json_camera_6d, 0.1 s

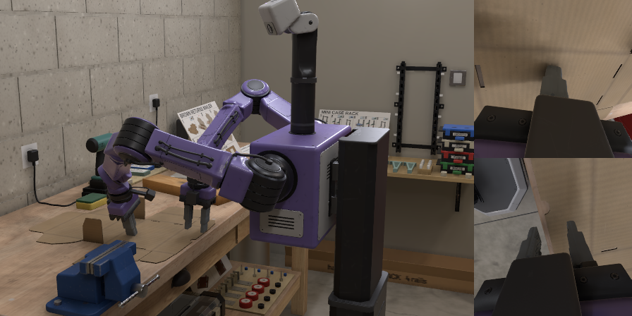R -119 198 1752, -7 97 25, -93 -16 34, 40. L -311 215 1772, 13 84 52, 35 -53 77, 0. Base. Camera 1487, 0 -98 -22
{"right": {"position": [-0.119, 0.198, 1.752], "rotation": [-0.371, 0.205, -0.906, -0.926, -0.159, 0.343], "gripper": 0.040}, "left": {"position": [-0.311, 0.215, 1.772], "rotation": [-0.929, -0.083, 0.361, 0.347, -0.532, 0.773], "gripper": 0.000}, "base": [0.000, 0.000, 0.000]}

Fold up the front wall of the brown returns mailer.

{"right": {"position": [-0.125, 0.219, 1.760], "rotation": [-0.371, 0.197, -0.907, -0.925, -0.163, 0.343], "gripper": 0.040}, "left": {"position": [-0.311, 0.227, 1.774], "rotation": [-0.929, -0.075, 0.363, 0.346, -0.527, 0.776], "gripper": 0.000}, "base": [0.000, 0.000, 0.000]}
